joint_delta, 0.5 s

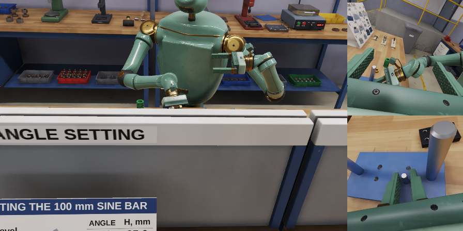R joints 61 9 -70 103 42 -79 -115, 524 119 48, 60 52 -60, 66 -75 0, 19. L joints 29 50 16 125 -81 77 -43, 423 225 315, 33 -94 -7, -93 -33 13, 110. Torso joints 272. Base. Camera 1622 506 806, -79 -30 -53, -38 93 4

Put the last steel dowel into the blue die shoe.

R504507507527516471514499
